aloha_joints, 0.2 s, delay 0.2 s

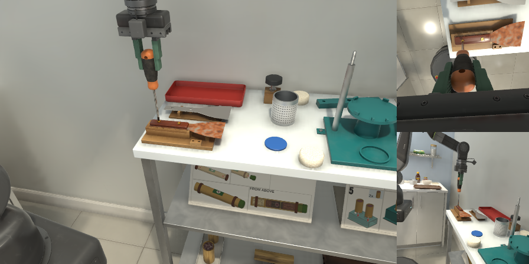R joints -1 25 86 0 69 -9, 518 -59 216, 0 0 -100, 16 -99 -1, 31. Torso joints 489. Base. Camera -61 -446 492, 74 34 -58, 39 -92 -5
[-0.011, 0.445, 1.500, 0.005, 1.197, -0.149, 0.28, 0.489, 0.000, 0.000, 0.000]

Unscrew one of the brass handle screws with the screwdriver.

[-0.006, 0.451, 1.496, 0.003, 1.195, -1.084, 0.00, 0.489, 0.000, 0.000, 0.000]
